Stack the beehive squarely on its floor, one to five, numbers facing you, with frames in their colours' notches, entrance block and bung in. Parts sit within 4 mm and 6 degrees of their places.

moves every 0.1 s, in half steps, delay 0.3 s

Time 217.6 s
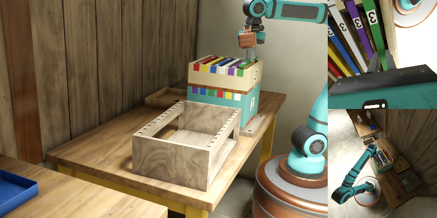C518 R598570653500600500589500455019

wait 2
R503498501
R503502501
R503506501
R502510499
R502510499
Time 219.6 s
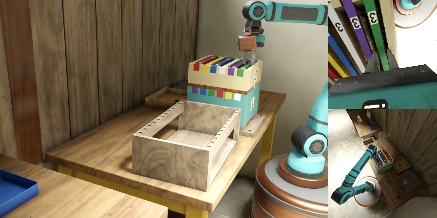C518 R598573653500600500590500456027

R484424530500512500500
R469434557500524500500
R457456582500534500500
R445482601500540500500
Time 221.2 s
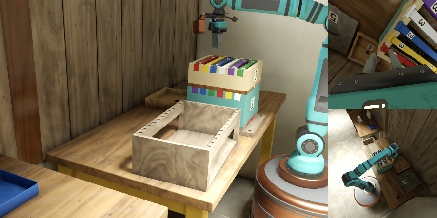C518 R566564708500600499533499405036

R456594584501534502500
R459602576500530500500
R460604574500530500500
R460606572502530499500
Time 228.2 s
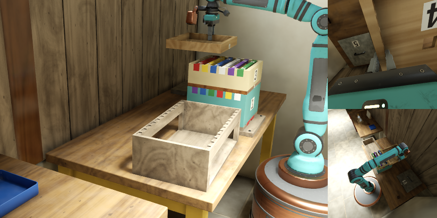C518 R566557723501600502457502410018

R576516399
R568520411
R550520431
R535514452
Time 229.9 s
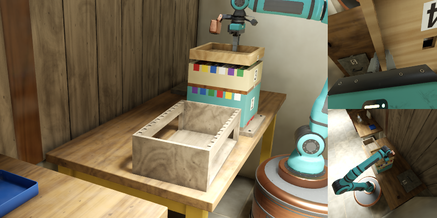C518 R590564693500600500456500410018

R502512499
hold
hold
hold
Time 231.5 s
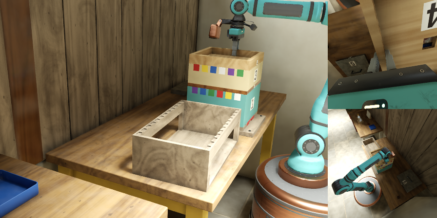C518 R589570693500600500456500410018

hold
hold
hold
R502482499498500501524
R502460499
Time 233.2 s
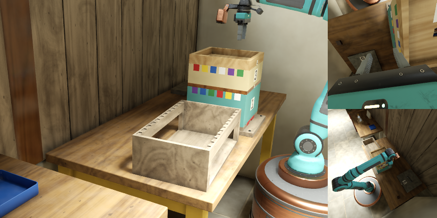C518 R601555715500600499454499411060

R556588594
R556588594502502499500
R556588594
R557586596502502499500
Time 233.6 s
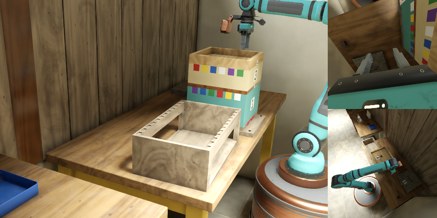C518 R611570732500600499453499412060

R555586596502502499500
R555586596502502499500
R555586595502502499500
R556588594502502499500
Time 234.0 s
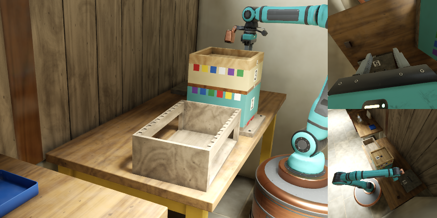C518 R620585748500600499452499413060

R556588594502502499500
R556588594502502499500
R556586594502502499500
R556586594502502499500
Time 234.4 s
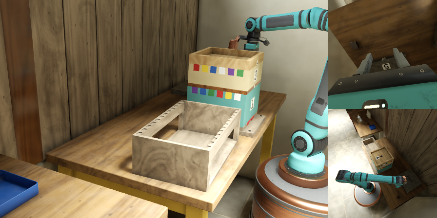C518 R629600765500600499450499413060

R555586595502502499500
R554586593502502499500
R548586584502502499500
R544580573504502499500
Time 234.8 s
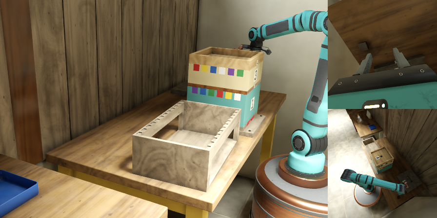C518 R638615782499600499449499414060

R534566553
R525546537502502499500
R514526518
hold
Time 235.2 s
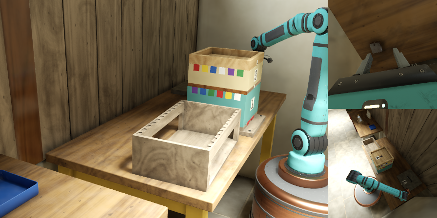C518 R645630796500600500448500415060

hold
hold
R500510500
R500524500
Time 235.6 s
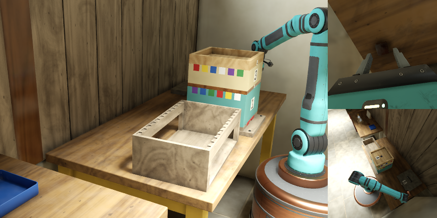C518 R647633798500600500447500415060

R500542500
R501548497500502500500
R501546497
R501534497
R502518499
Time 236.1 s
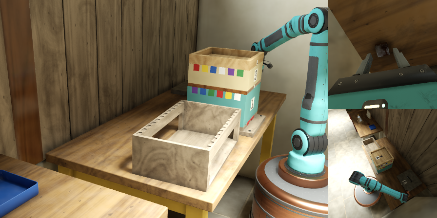C518 R647638798500600500447500415060

hold
hold
hold
R501498497500500500460
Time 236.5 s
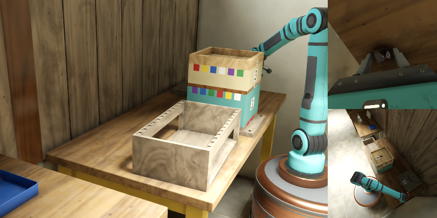C518 R647644798500600500447500415060

R501498497500500500460
R501498497500500500460
R502498499500500500460
hold
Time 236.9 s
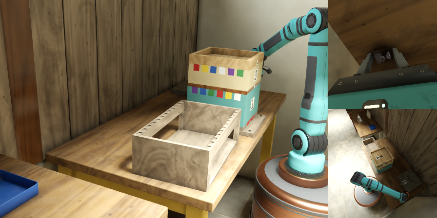C518 R647644798500600500447500415039

hold
R500478494
R496456489
R488426475
R479406459501498502500
R469400437
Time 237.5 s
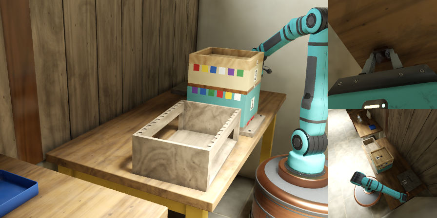C518 R647644798500600499447500415039

R457402418500498500500
R451410408500498500500
R448414400
R447416398
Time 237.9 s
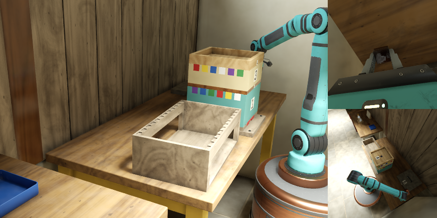C518 R643628790500600500447500415039

R447416398498498501500
R447416398
R447416398498496501500
R447418398
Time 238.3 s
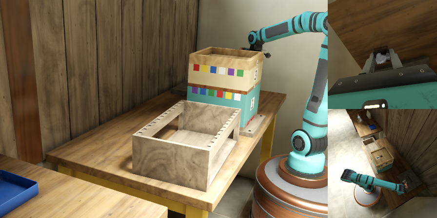C518 R634613773500600501448501414039

R445418399
R445416399
R445416399498498501500
R447416398
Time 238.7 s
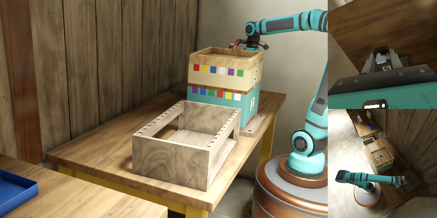C518 R625600758501600500450501414039

R445418399
R445418399499498503500
R445418399
R445418399498498501500
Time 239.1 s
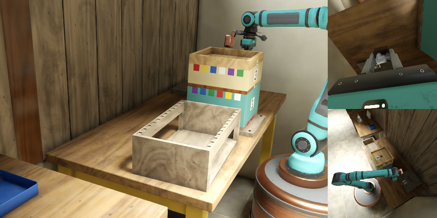C518 R615584738501600500451501413039

R445418399498498501500
R445418399
R444420397498498501500
R443428394498496501500
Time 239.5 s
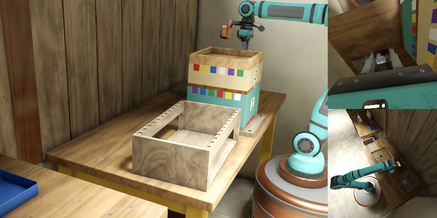C518 R607572723500600501451501413039

R439440389
R437460383
R433480380498498501500
R433502378
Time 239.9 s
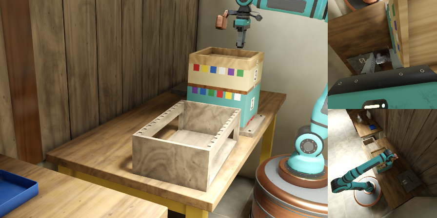C518 R596557702500600501453501412039

R433518380498498501500
R442538392498498501500
R451552408498498501500
R463552433498498501500
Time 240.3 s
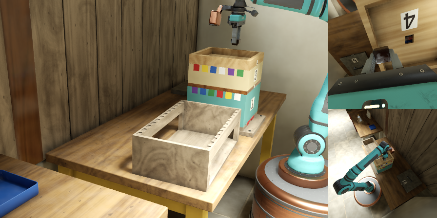C518 R585554682500600501454501411039

R475542454
R487526477
hold
R499502498
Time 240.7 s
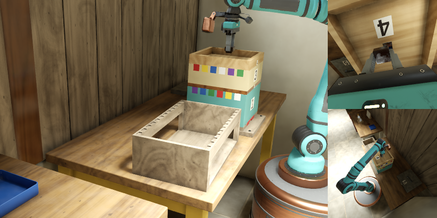C518 R577562666500600501455501411039

hold
hold
R503502501
R503508501
R503510501
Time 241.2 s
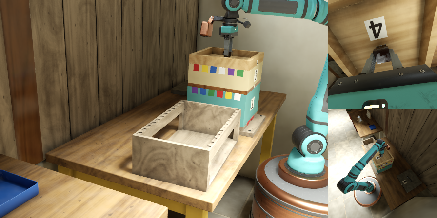C518 R576564664500600500455500410039

R503510501
R503506501
hold
hold
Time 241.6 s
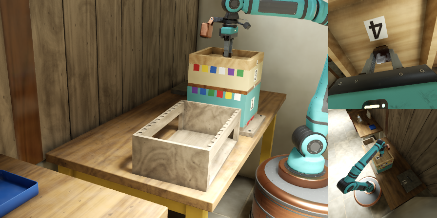C518 R576566665500600500455500410039

hold
R502508499
R502516499
R502522499
R503524501
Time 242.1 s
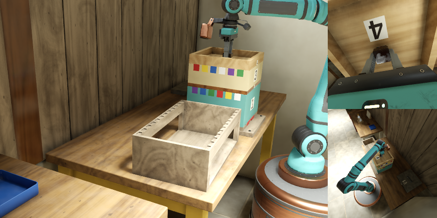C518 R576567665500600500455500410039

R503524501
R503526501
hold
hold
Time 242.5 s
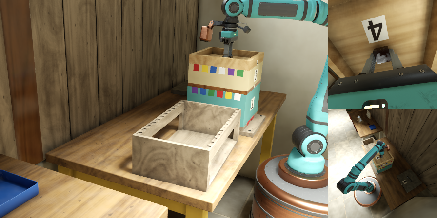C518 R576570665500600500456500410039

R502512499
R502502499
R502500499
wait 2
R502500499500500500521
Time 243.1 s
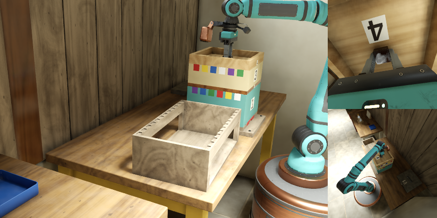C518 R576570665500600500456500410039

hold
hold
hold
hold
hold
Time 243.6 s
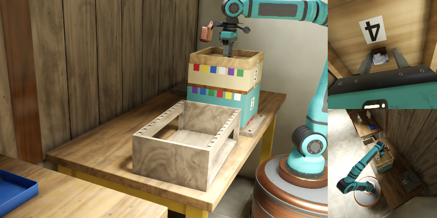C518 R576570665500600500456500410060

R503496501
R503492501
R503490501
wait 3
R502498499500500500460
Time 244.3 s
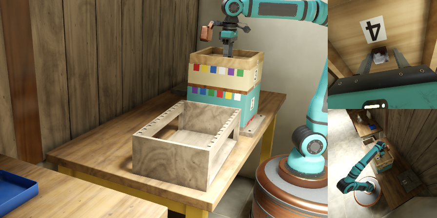C518 R576570665500600500456500410060

R502498499500500500460
R502498499500500500460
R502498499500500500461
hold
hold
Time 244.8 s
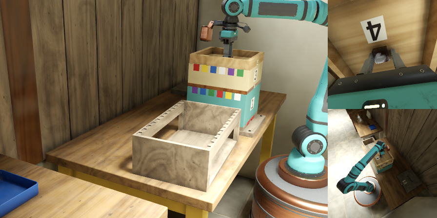C518 R576569665500600500456500410039

R502498499500500500521
hold
hold
hold
hold
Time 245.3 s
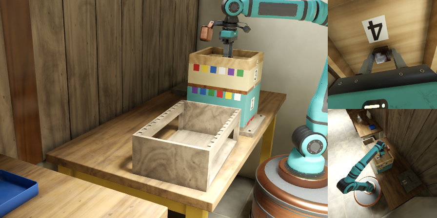C518 R576569665500600500456500410060

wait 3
R503498501
hold
hold
R503480501500500500485
R501458502
R502426506500498500500
R501406513500496500500
R499402535500488500500
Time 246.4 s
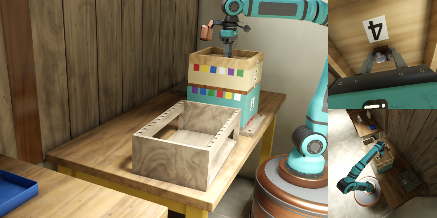C518 R576567665500600500456500410045

R496412562500480500500
R494438595500468500500
R494464616500460500500
R493488630500456500500
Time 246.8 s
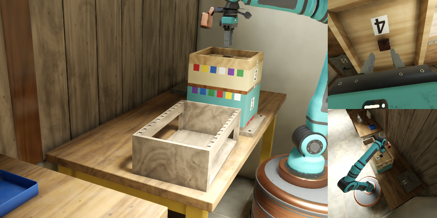C518 R575553668500600500459500409045

R492500632500456500500
R493508634502456499500
R493514634503454501500
R492524632503454501500
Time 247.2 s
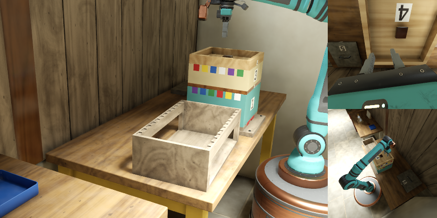C518 R573547691500600499485499401045

R492536628503456501500
R492552621502458499500
R492566617502462499500
R492574611502464499500
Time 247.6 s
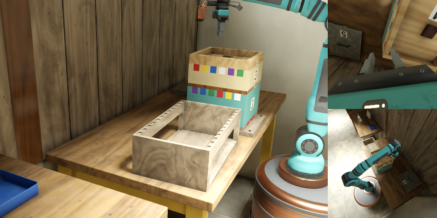C518 R571550711500600499509499400045

R494582605502464499500
R495584601502464499500
R494586599501466502500
R492586600501466502500
